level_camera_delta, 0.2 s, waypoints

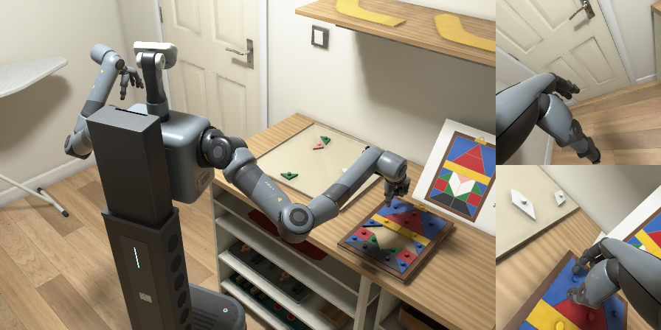R 453 1035 1272, -2 100 -4, 59 4 80, 15, tips 16 25 124, 25 68 125, 6 44 74, -13 40 67. L -508 877 1826, 0 100 0, -42 0 -91, 96, tips 17 13 122, 29 -106 123, 6 -107 125, -18 -107 121. Base. Camera 1105, -2 57 82, 100 3 0

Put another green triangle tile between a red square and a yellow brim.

R482499559501496499501t500499500i500500500m500500499r500500500 L500500500 B500500500
